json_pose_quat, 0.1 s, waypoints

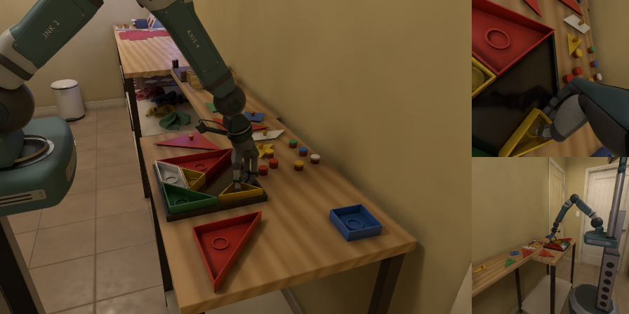R 545 -12 24, -19 -41 -89, 73 55 -41, 19, tips 15 14 124, 20 47 121, 5 48 120. Base. Camera 266 -731 532, 29 83 -48, 94 -34 -1
{"arm": {"position": [0.545, -0.012, 0.024], "rotation": [0.002, 0.415, 0.880, -0.233], "gripper": 0.019, "thumb": [0.015, 0.014, 0.124], "index": [0.020, 0.047, 0.121], "middle": [0.005, 0.048, 0.120]}, "base": [0.000, 0.000, 0.000]}

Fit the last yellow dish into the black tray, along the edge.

{"arm": {"gripper": 0.018, "thumb": [0.015, 0.015, 0.124]}}
